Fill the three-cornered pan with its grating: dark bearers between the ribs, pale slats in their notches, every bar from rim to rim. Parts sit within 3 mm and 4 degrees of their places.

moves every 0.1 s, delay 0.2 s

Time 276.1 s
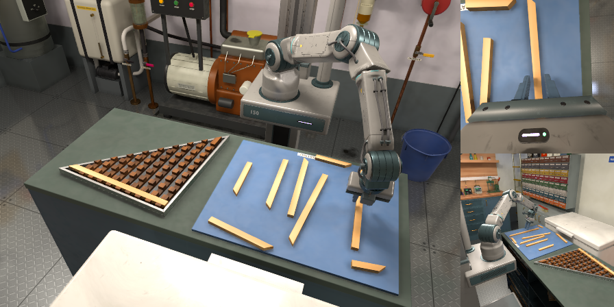C539 R596689423515591538594499465030e585594479

R500513500
R500509500
R500506500
hold
hold
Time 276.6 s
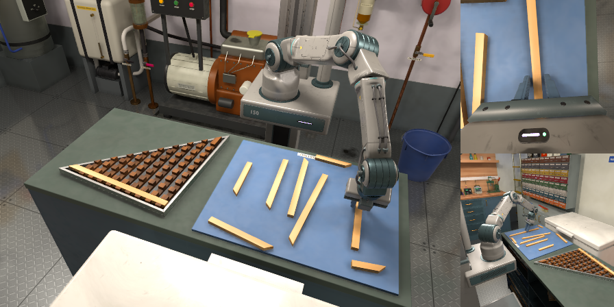C539 R596695423515591538594499465030e585597477

R500500500500500500470
hold
hold
hold
R500499500
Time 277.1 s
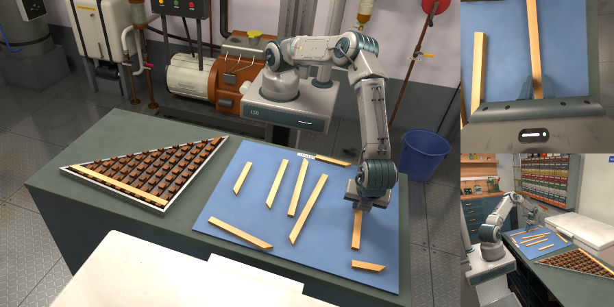C539 R596695423515591538594499465018e585597477

R500494500
R500487501
R500480501e502490505
R498477501e501489505
R491479501501497500500
R481484503501494501500
R469489505501490501500
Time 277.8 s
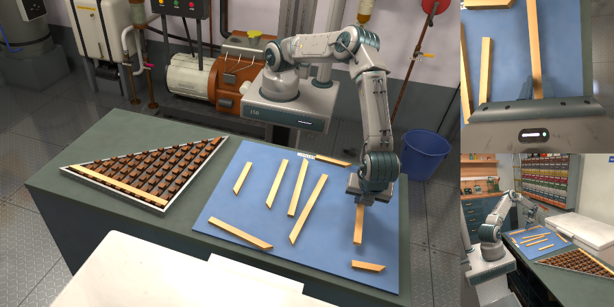C539 R596689423515591538594499465018e585594479

R459493507500488501500
R449497508500486501500
R443499508500486501500
R441500509501486502500e485492499
R440499509500487502500e486492500
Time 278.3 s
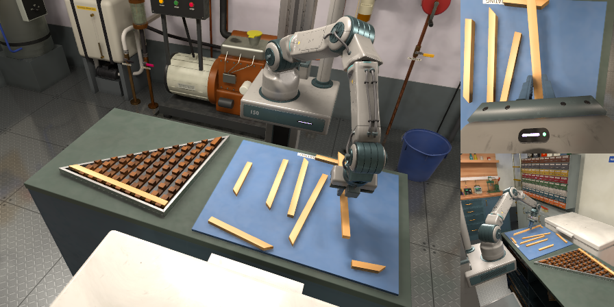C539 R580683426507591540598500482018e580588480

R441499510500487502500
R440499509500487502500
R441499509500486502500
R441500509500486502500
R441500510500486501500
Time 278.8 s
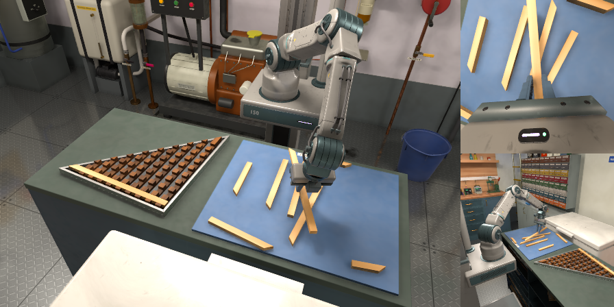C539 R547683430494591540600503507018e569583479

R440500509500487501500e481495500
R441499509500487501500e482496499
R442500509500487502500
R441499509499486502500
R440500509499486502500
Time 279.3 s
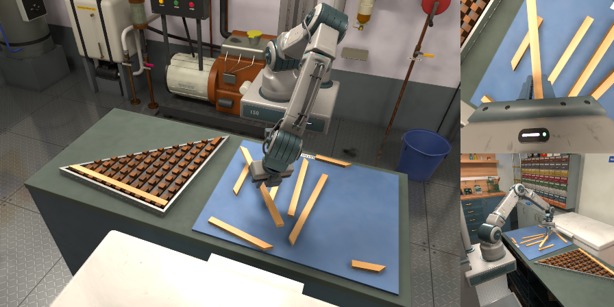C539 R517684435483591537595505531018e559580479

R441499509499486501500
R442500509500487501500
R441499510499487501500
R441499510499487502500e474500502
R441499509499486502500e474501502
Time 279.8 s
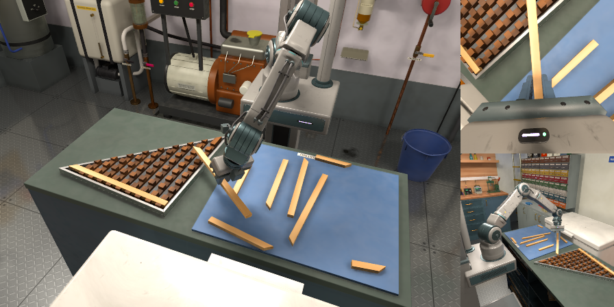C539 R488684439473591531585507552018e545579479

R441500509499486501500e471503502
R441500509499486501500e467502504
R441500510499487501500
R442500509499487501500
R442501509499487501500
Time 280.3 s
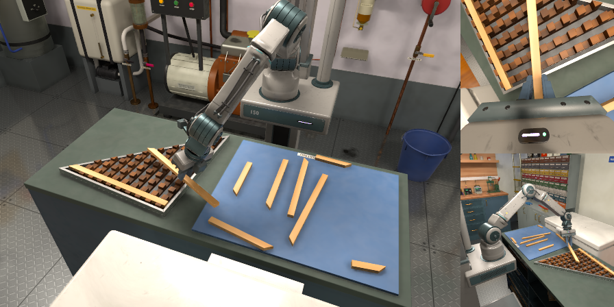C539 R458684444465591522570510571018e529580481

R444502509499486501500
R449504508499486501500
R457505506499488501500
R466506505499491501500
R476506503499494501500
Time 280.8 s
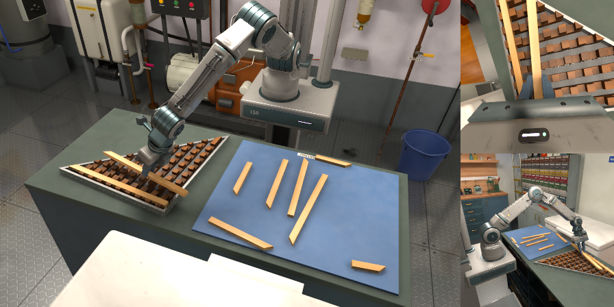C539 R433685448461591513554511584018e514582485

R484505503499496500500
R492503501
hold
hold
hold
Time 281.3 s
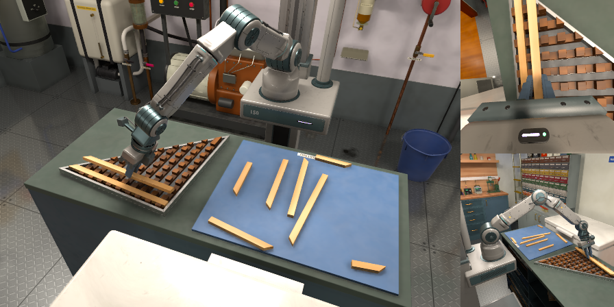C539 R421687450459591507545513589018e505585488

hold
R500504500
R500508500
R500509500
R501506501
